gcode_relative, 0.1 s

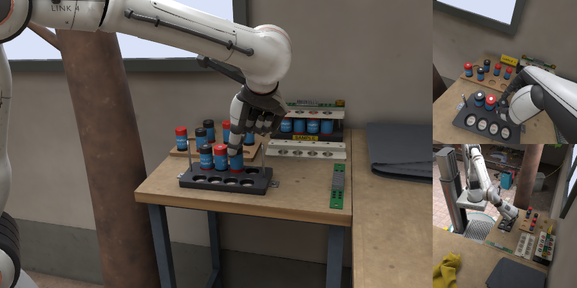R 474 -361 81, 8 33 -94, 96 -27 -1, 13, tips 22 42 176, 22 88 178, 9 64 89, -14 60 80, -31 60 72. Base. Camera -345 -410 438, 91 11 -39, 9 -99 -7

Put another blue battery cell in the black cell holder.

G91 G1 X0.3 Y-0.3 Z-1.0 A0.0 B0.0 C0.0 S0.0
